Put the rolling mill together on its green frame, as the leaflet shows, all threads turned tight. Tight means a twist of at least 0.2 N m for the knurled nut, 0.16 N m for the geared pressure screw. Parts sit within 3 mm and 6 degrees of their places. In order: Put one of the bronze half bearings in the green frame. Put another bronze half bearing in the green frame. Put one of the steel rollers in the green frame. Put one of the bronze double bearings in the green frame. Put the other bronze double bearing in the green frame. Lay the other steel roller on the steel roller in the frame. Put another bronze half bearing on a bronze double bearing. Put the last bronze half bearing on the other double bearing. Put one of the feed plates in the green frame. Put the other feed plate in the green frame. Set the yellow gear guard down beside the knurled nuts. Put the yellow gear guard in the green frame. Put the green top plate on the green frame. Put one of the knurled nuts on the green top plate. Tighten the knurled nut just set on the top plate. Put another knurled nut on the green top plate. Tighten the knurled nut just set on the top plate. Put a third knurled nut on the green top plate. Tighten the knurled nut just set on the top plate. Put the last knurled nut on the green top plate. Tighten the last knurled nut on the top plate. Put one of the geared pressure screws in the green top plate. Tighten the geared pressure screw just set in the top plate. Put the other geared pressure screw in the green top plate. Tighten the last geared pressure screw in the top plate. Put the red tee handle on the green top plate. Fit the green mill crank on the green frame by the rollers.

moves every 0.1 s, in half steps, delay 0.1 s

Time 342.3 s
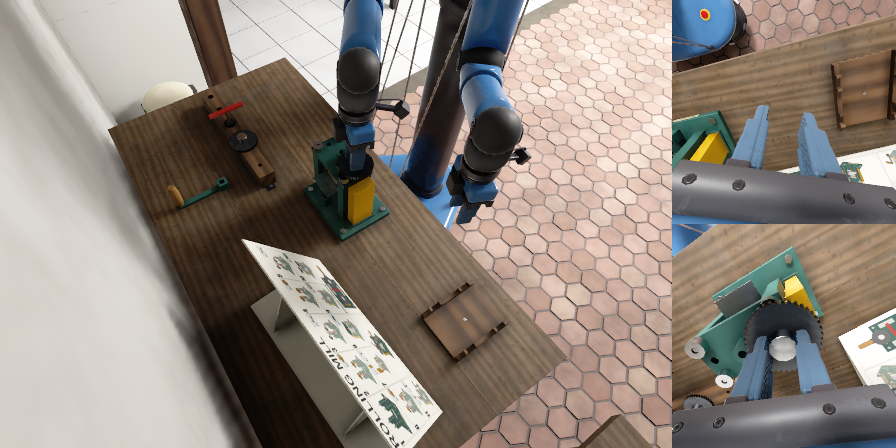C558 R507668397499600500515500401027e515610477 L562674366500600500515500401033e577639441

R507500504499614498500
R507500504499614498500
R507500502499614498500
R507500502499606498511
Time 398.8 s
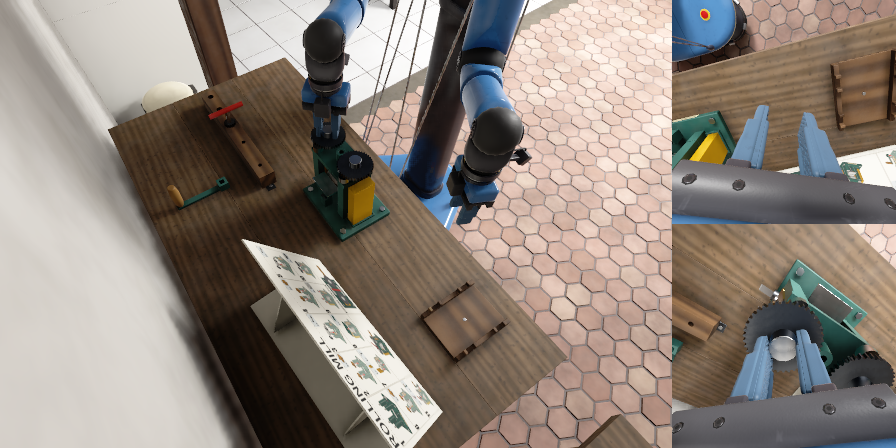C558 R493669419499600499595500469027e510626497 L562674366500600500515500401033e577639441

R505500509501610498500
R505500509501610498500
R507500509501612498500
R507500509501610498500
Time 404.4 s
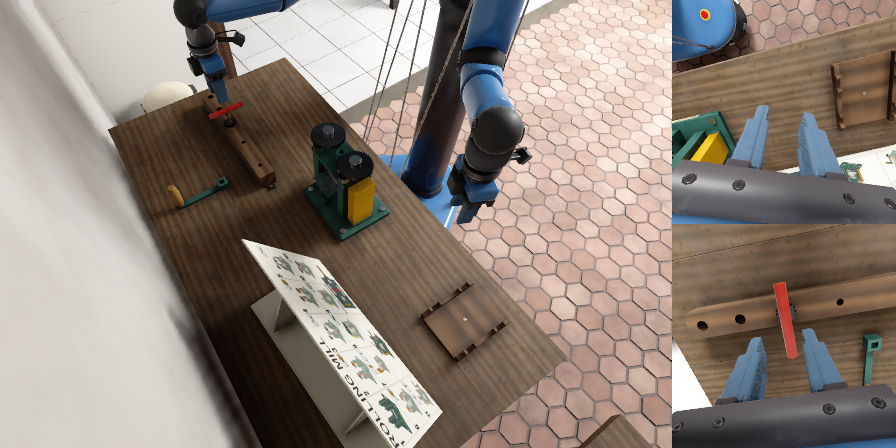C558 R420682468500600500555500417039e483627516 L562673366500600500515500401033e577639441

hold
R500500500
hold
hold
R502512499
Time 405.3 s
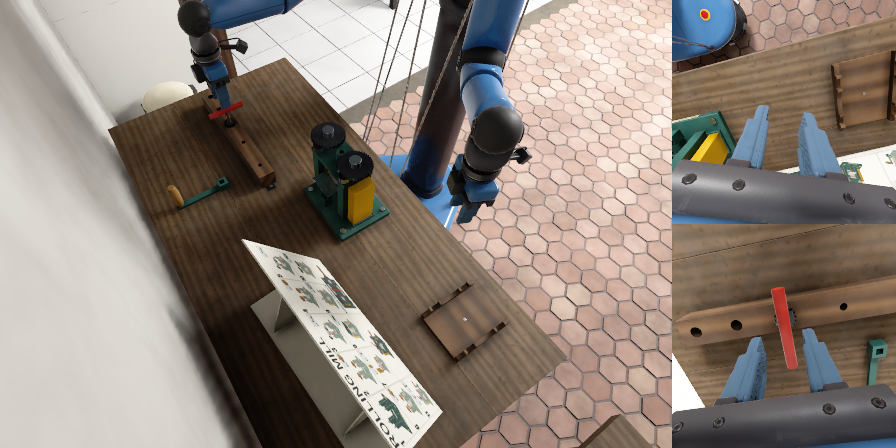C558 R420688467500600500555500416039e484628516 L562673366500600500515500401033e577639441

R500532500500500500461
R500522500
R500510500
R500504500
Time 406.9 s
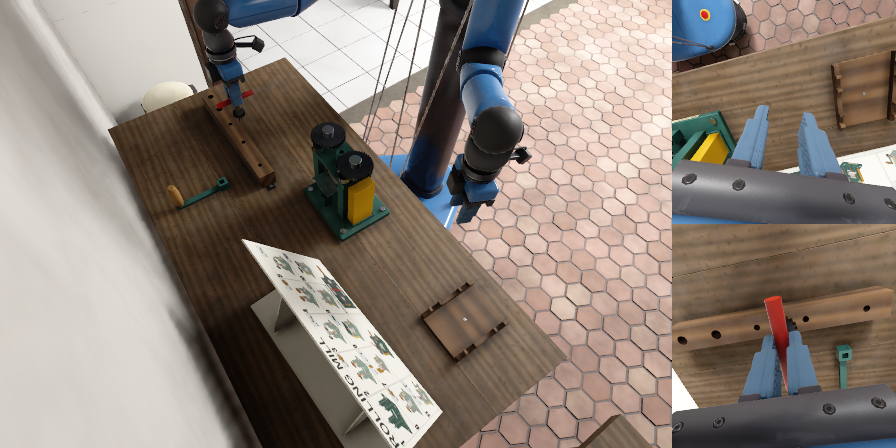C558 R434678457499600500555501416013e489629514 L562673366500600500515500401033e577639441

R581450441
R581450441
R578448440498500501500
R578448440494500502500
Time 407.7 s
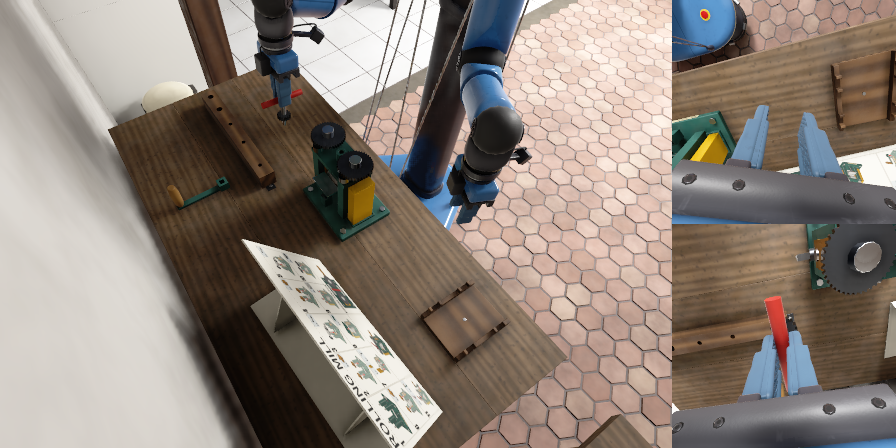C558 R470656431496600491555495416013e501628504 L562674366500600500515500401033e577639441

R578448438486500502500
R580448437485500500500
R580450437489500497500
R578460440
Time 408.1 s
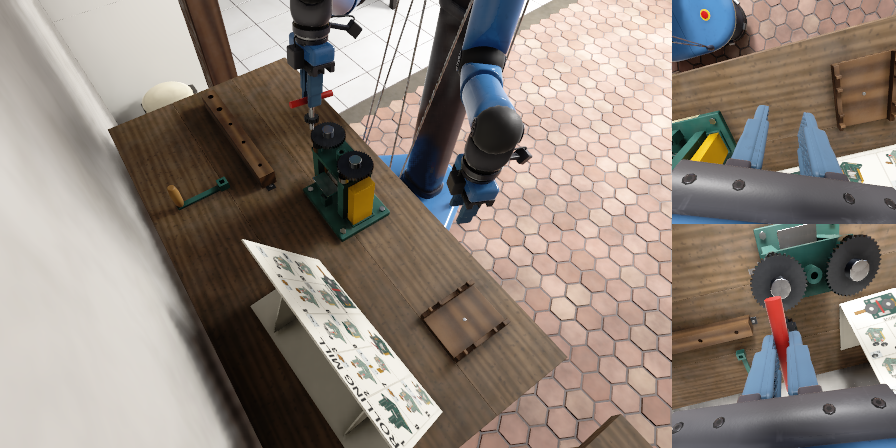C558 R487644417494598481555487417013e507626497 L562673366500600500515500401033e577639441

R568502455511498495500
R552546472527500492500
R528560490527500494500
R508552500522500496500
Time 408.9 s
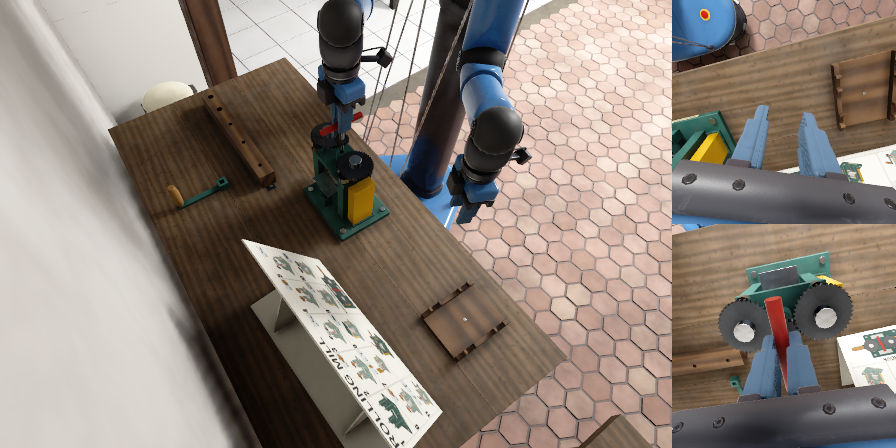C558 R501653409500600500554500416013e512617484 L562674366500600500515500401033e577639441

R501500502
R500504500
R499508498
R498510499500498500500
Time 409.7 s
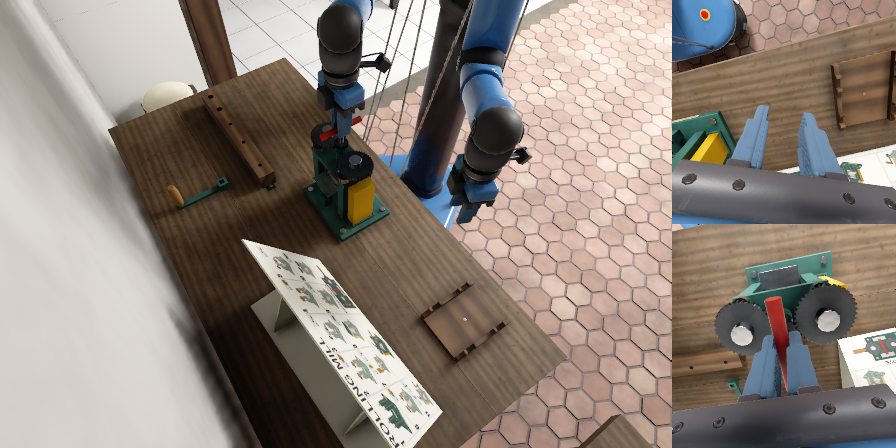C558 R501657408500600500555500416013e512618485 L562673366500600500515500401033e577639441

R501508502
R501510502
R500510500
R500510500
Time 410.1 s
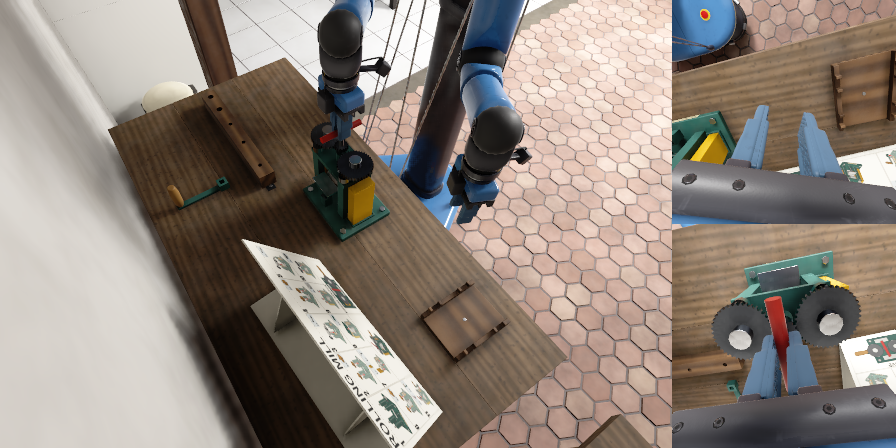C558 R501659409500600500555500416013e512618486 L562674366500600500515500401033e577639441

R500510500
R501510502
R500508500
R500508500
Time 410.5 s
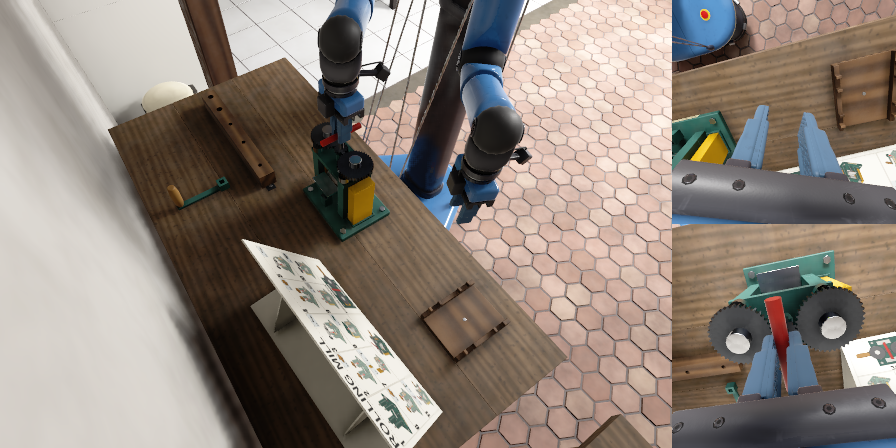C558 R501662409500600500555500416013e512618486 L562673366500600500515500401033e577639441

R500506500
R501504502
R500498500
hold
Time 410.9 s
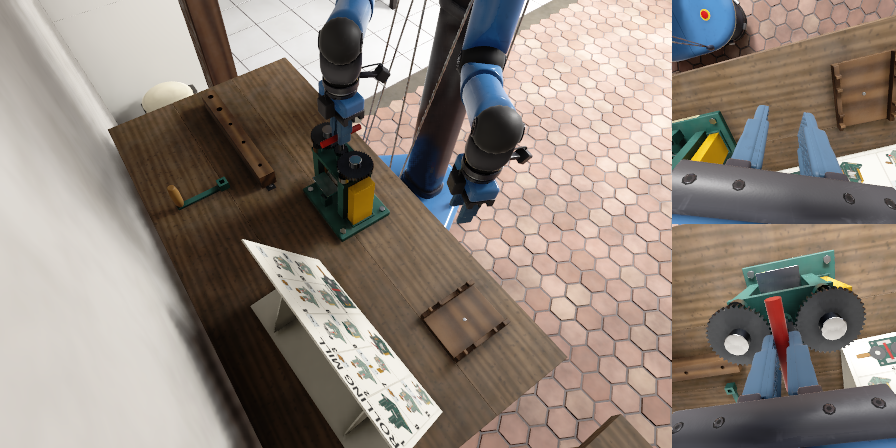C558 R501662408500600500555500416013e512618486 L562673366500600500515500401033e577639441

hold
hold
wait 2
R501500502500500500511
hold
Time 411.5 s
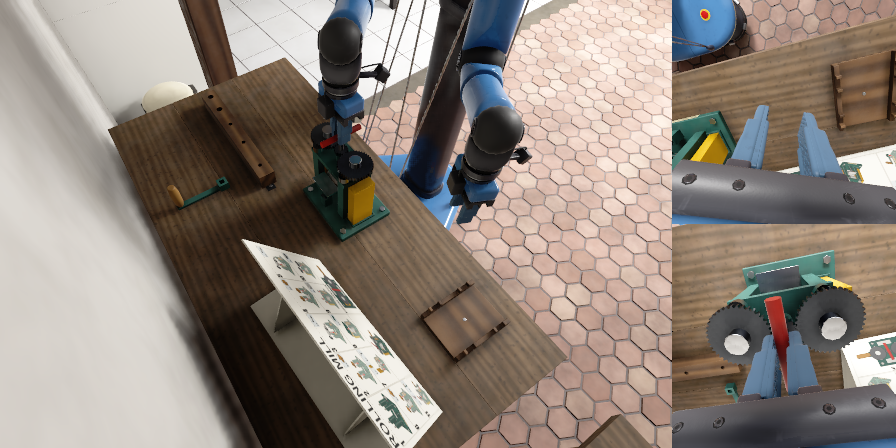C558 R501662408500600500555500416013e512618486 L562673366500600500515500401033e577639441

hold
hold
hold
hold
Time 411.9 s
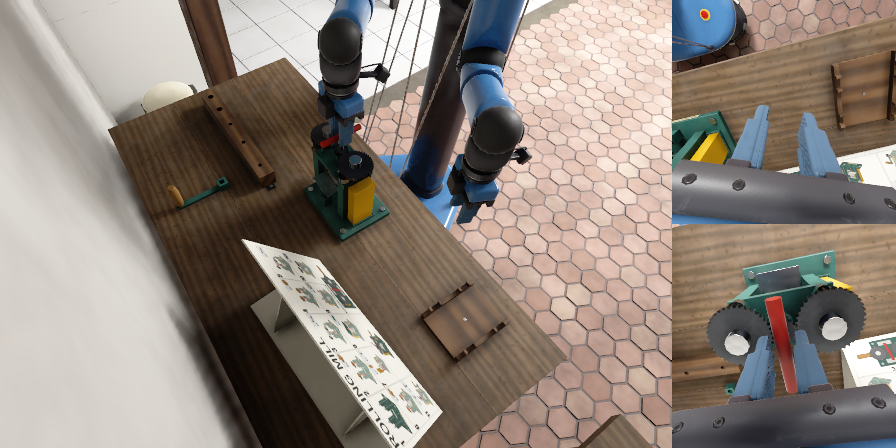C558 R501662409500600500555500416024e512619486 L562673366500600500515500401033e577639441

hold
R500480500
R500450500500500500524
R492444517492510500500
R479460542484528501500
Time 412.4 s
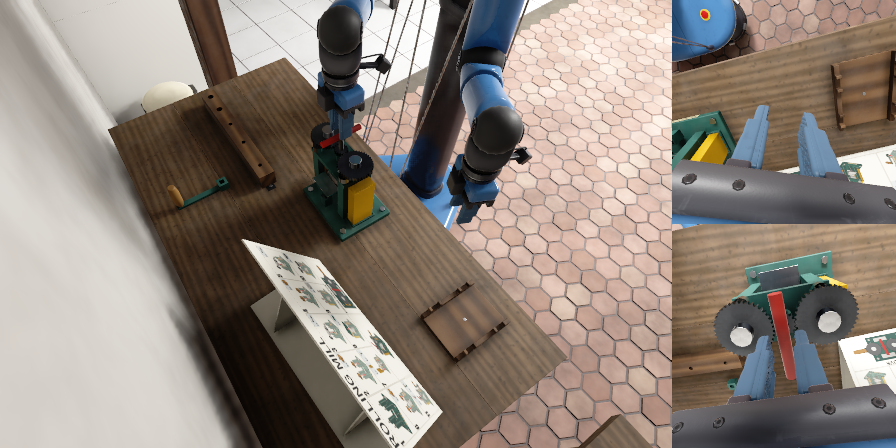C558 R500655409500600499554499416024e512618485 L562674366500600500515500401033e577639441

R468488570481544499500
R459512589484554494500
R454526601491560492500
R454530601495560491500
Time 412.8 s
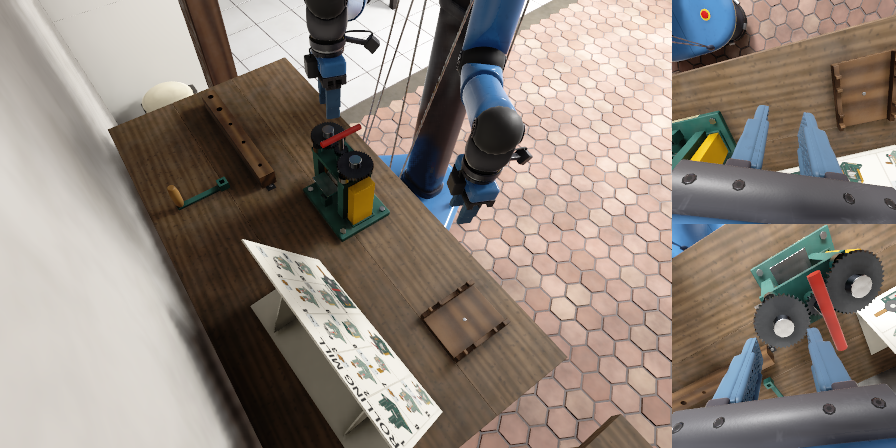C558 R493654425500599486522487403048e510628500 L562673366500600500515500401033e577639441

R456532600497560490500
R456532600499560490500
R456532600504560491500
R456530600505560490500
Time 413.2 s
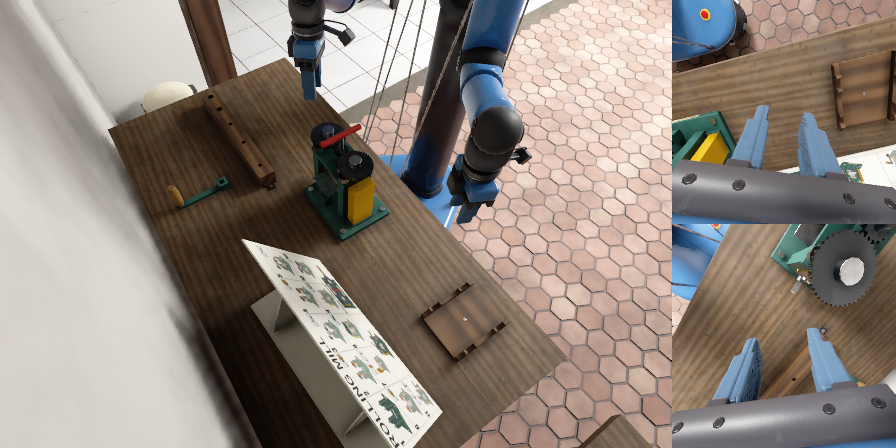C558 R483661447501599484476485404048e510636520 L562674366500600500515500401033e577639441

R457530602505560490500
R457530602505560490500
R456530600507558490500
R456532600508558491500
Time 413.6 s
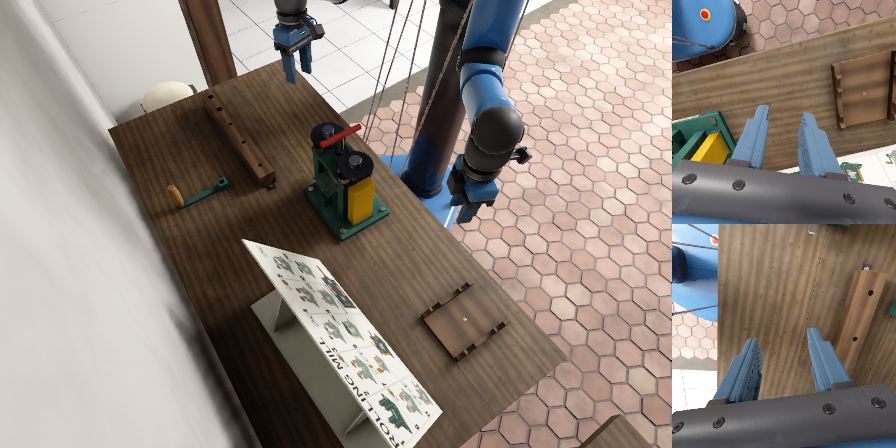C558 R473667469502599487435492424048e514639535 L562673366500600500515500401033e577639441

R456532600510560491500
R457530602510560491500
R457530602510558491500
R457530602510558493500
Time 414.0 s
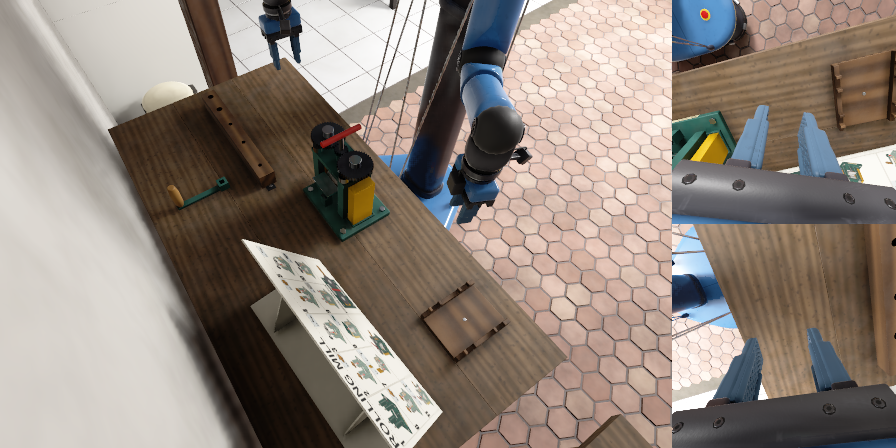C558 R464674491505600492408502460048e519640543 L562673366500600500515500401033e577639441

R457532602512558492500
R457530602512560490500
R456530600512560490500
R454530601512558490500
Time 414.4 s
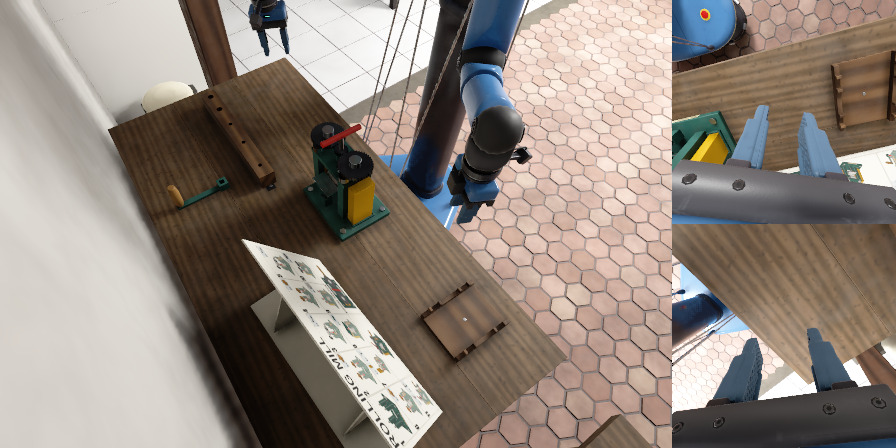C558 R454680513510599496401510505048e521640545 L562673366500600500515500401033e577639441

R454530601514558490500
R457530602514558490500
R458528600514556490500
R457528598514556490500
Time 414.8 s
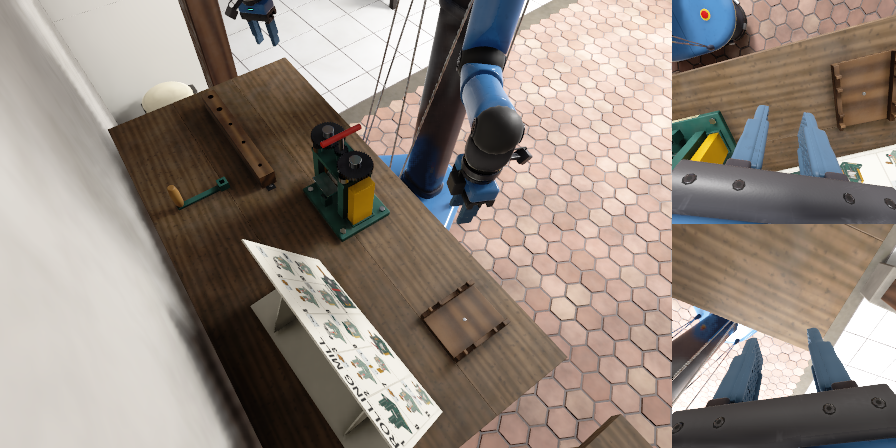C558 R445687535517598498414516548048e515640544 L562673366500600500515500401033e577639441

R462524584512548492500
R471518565509536495500
R482510540506522498500
hold
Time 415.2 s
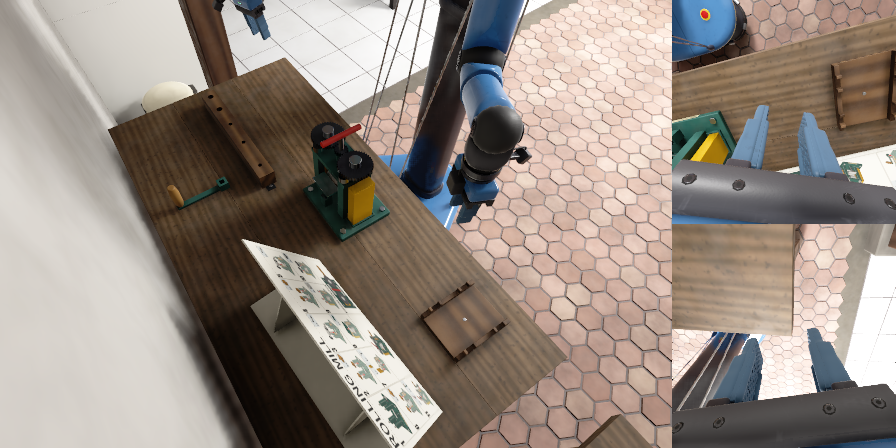C558 R438692552522597498435516574048e505639545 L562673366500600500515500401033e577639441

hold
R500498500502500501500
hold
B501501501
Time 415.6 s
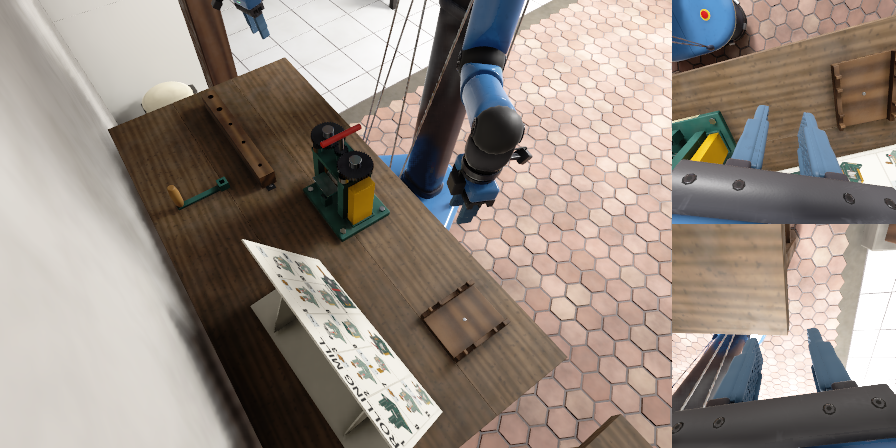C558 R438692552522598499436515576048e504639546 L562673366500600500515500401033e577639441

B504505507
B509511518
B515519530
B521527541
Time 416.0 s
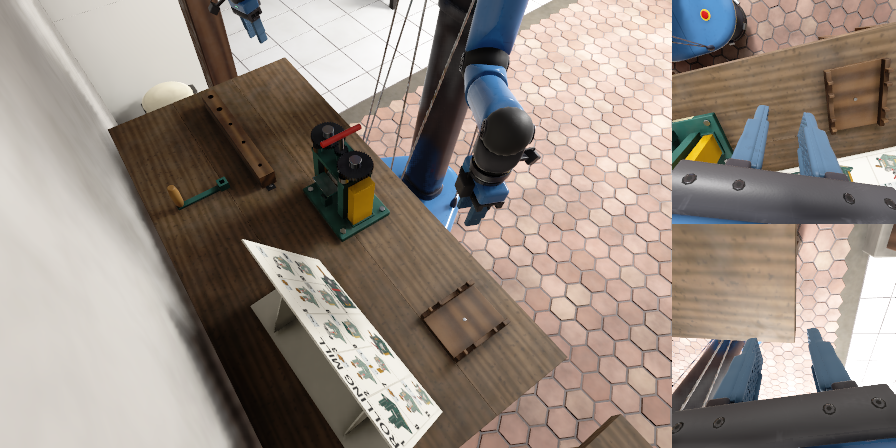C558 R436692544522598499434515573048e503639541 L567673363500600499519499402033e578639439

B525535550
B529540558
B531543565
B533545568
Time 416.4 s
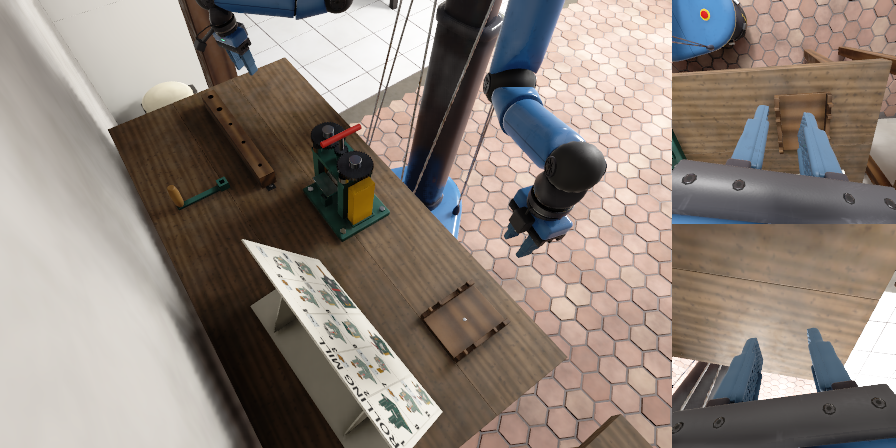C558 R431692502521598504423515561048e499639513 L590673344500600500534500406033e589639423

B533547570
B533547570
B532545567
B531542563
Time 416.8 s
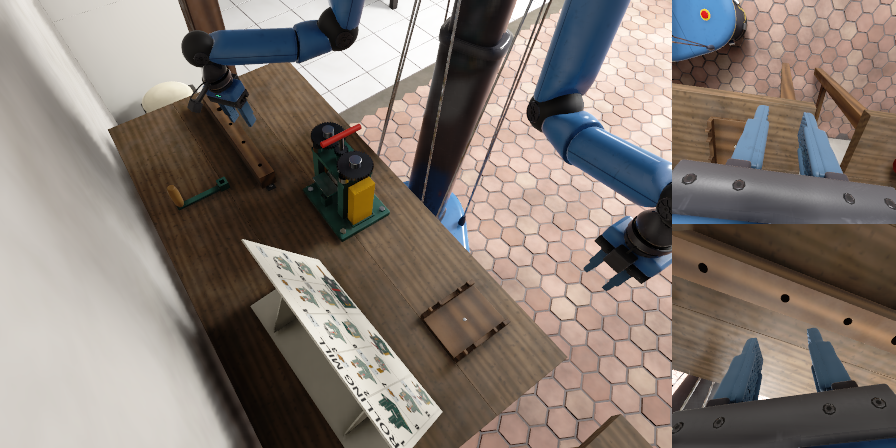C558 R436692448520598508411515544048e500639474 L625673328500600500553500416033e607639405

B528538557
B523532548
B519525538
B514517527
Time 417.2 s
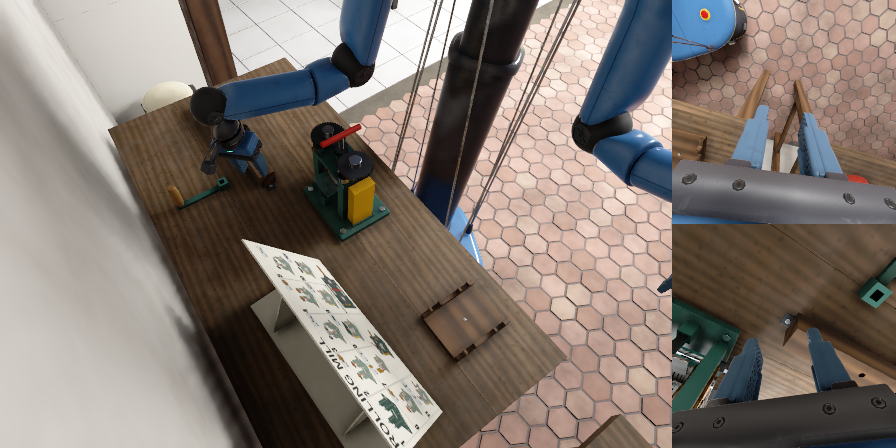C558 R449692408518598512405514529048e507639442 L655674320500600500567500425033e624639392

B507509515
hold
hold
hold
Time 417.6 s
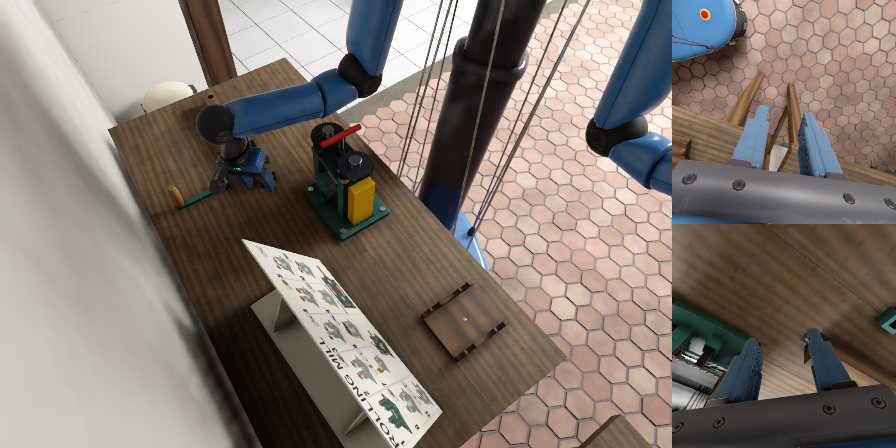C558 R452692400518598512404514525048e510639433 L661674320500600500569500428033e630639390

hold
hold
hold
hold
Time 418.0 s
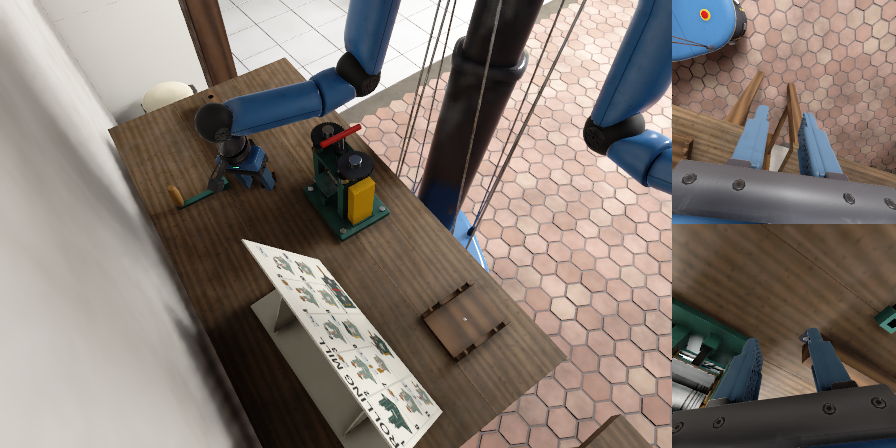C558 R452692400518598512404515525048e510639433 L661673320500600500569500428033e630639390

hold
hold
R480506516502514501500
R458512529507528502500
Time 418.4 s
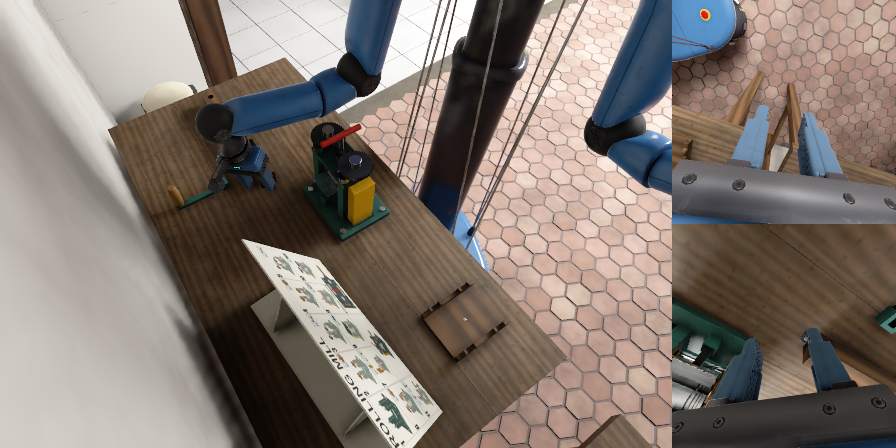C558 R451692400518598512405515526048e510639433 L661673320500600500569500428033e630639390

R441516540509538502500
R432520547511544503500
R427520550514548504500
R426520553514548504500
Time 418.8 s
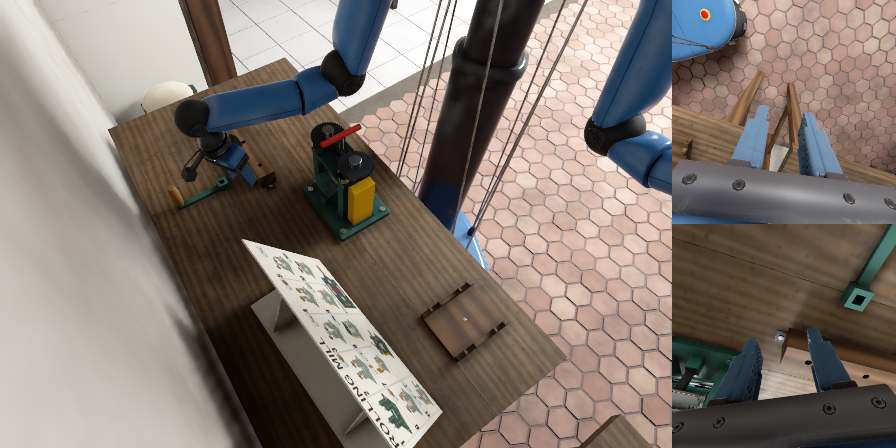C558 R438696409520597513417510555048e502637432 L661674320500600500569500428033e630639390

R428520552512546505500
R436518545512542505500
R450512535509534504500
R465508525507524502500
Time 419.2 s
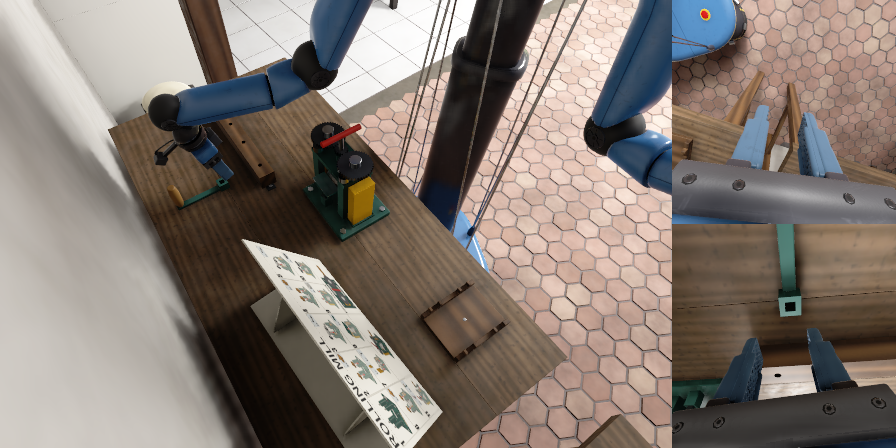C558 R423701420523596515440502580048e488632431 L661673320500600500569500428033e630639390

R483504513503512503500
R495500504
hold
hold
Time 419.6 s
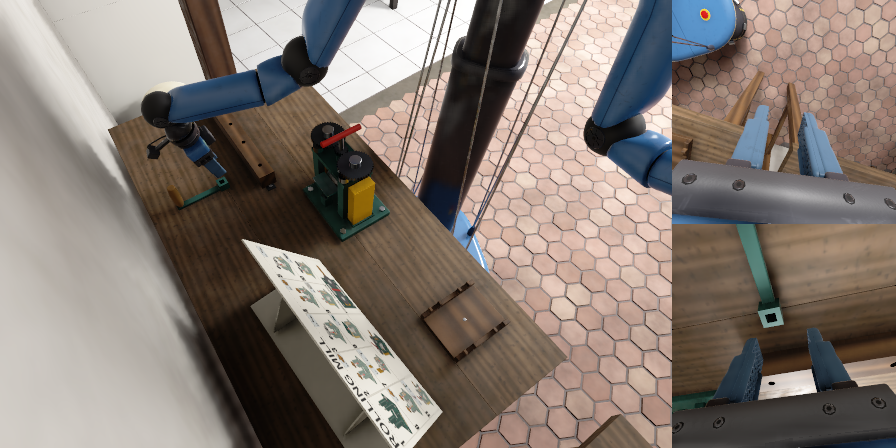C558 R419701422523596515447500585048e483630432 L661673320500600500569500428033e630639390

R500500500
hold
R501512496
R507532490499498498500
R509544487499496498500
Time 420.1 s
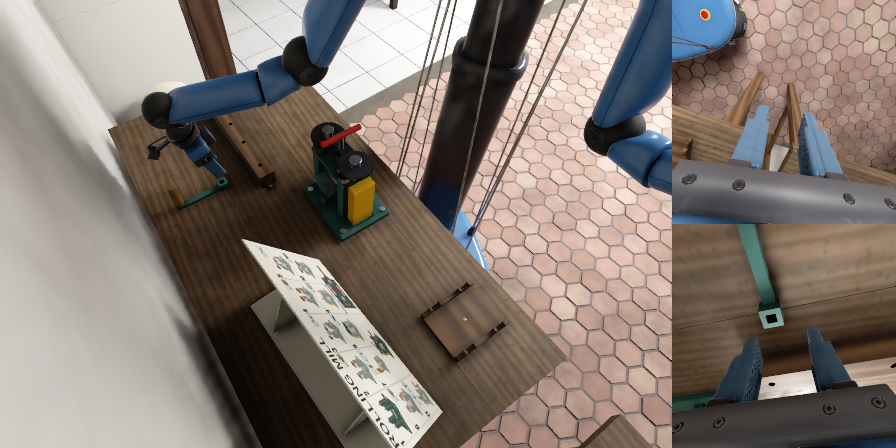C558 R420702422522596515446499584048e483630431 L661673320500600500569500428033e630639390

R507546490
R504542493
R501536498
R500524500500500500460
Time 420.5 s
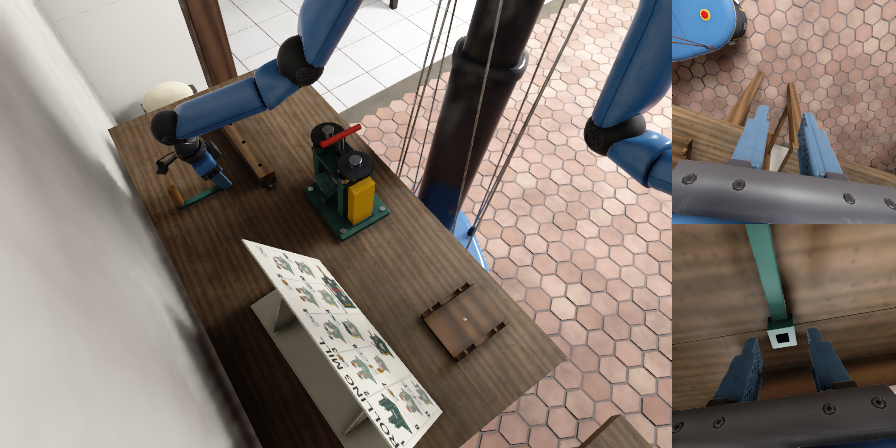C558 R421712420523596515445500583048e480628430 L661673320500600500569500428033e630639390

R498512501500500500460
R500504500500500500460
R500500500501500502460
R500500500501500502471
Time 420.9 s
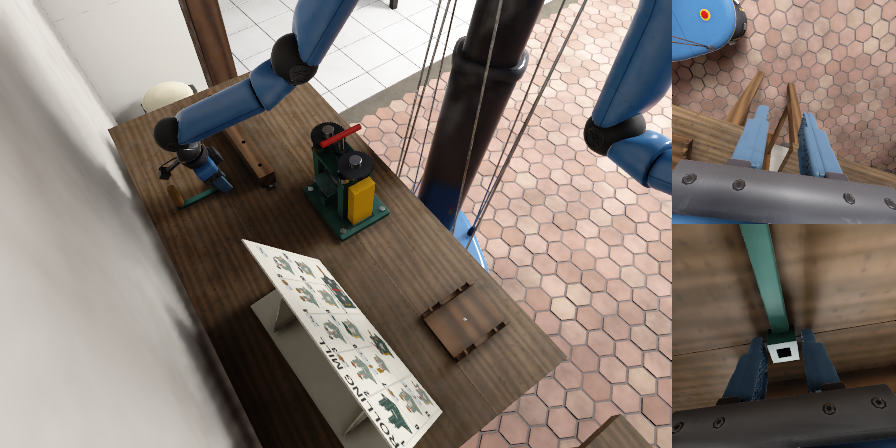C558 R421716420524596515445500583030e478627429 L661673320500600500569500428033e630639390

hold
hold
hold
hold
R520478490488486493500
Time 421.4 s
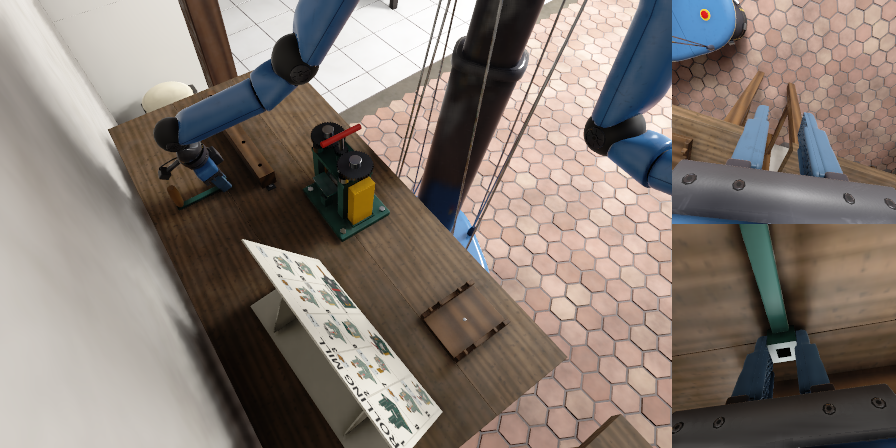C558 R421716420523596516445500583026e478627429 L661673320500600500569500428033e630639390

R545458477473472487500
R571452463456458484500
R591452453443446481500
R600450450435440483500
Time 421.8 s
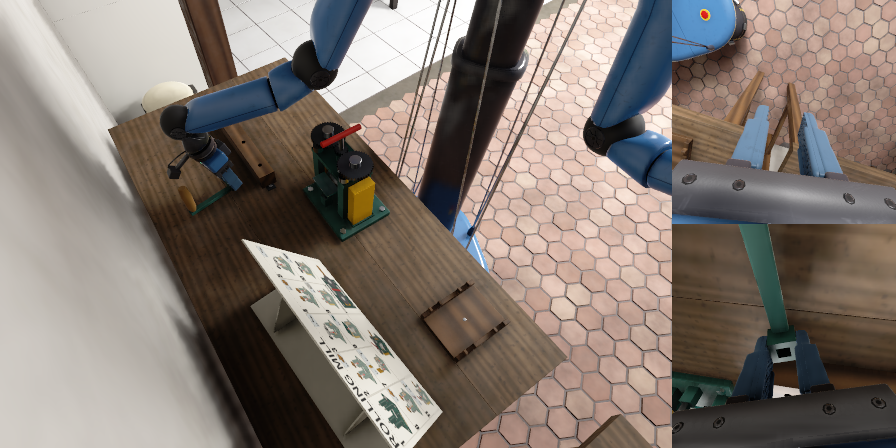C558 R433708414531595499427524564026e488632432 L661673320500600500569500428033e630639390

R602450450432440486500
R598450449429444493500
R590452451430450497500
R574460462442462500500
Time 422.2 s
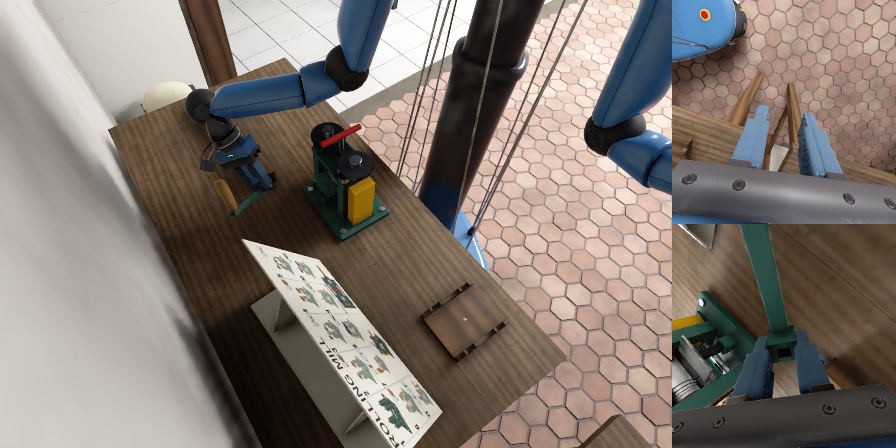C558 R454698403545584470413549507026e504638437 L661673320500600500569500428033e630639390

R553470474457474502500
R527482486475486501500
hold
R500498500
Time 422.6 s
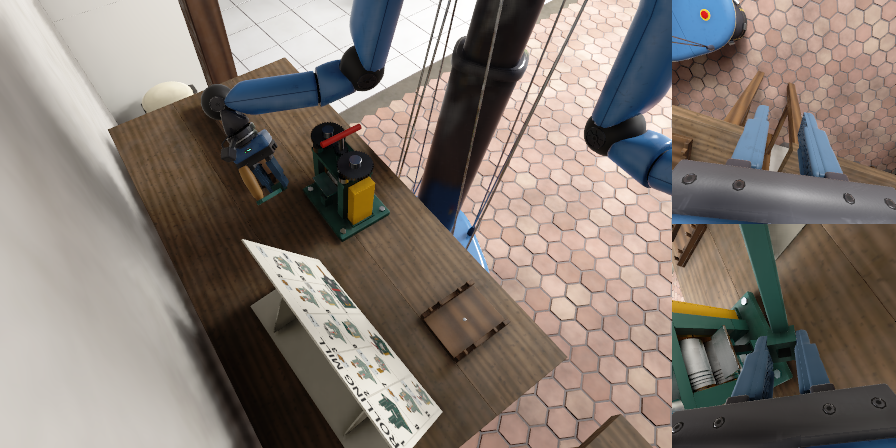C558 R464692398550575457414546480026e512639439 L661673320500600500569500428033e630639390

hold
B500500499
B496499491
B489496475
